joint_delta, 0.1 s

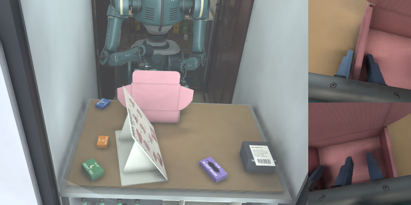R joints 29 13 -36 107 10 -99 41, 509 -110 930, 49 -3 -87, -5 -100 0, 28. L joints 20 0 -32 92 -3 -83 29, 516 48 844, 49 -5 -87, -8 -100 1, 28. Torso joints 455. Base. Camera 1785 -225 1769, -82 10 -57, 10 99 4

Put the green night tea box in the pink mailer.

L524493509549508427489500 B500500500
